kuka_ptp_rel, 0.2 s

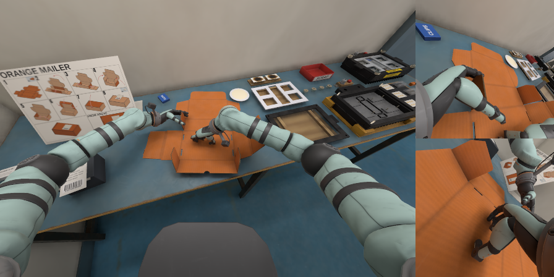R joints 61 27 -57 80 90 -64 -10, 508 20 1, 1 -1 -100, 19 98 0, 32, tips 12 9 91, 13 70 91, 5 37 63. L joints 53 46 -54 72 132 -33 38, 605 106 60, -12 -95 -27, -93 1 38, 81, tips 13 12 103, 18 -91 103, 3 -91 105. Torso joints 204. Base. Head 0 46. Camera 158 0 553, 56 0 -83, 0 -100 0

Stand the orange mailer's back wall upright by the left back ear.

R: PTP_REL {A1 0.00, A2 0.02, A3 -0.01, A4 0.06, A5 -0.03, A6 0.00, A7 0.05}
R: GRIP(34.3)
L: PTP_REL {A1 -0.98, A2 2.89, A3 -0.24, A4 5.40, A5 -0.67, A6 2.96, A7 2.61}
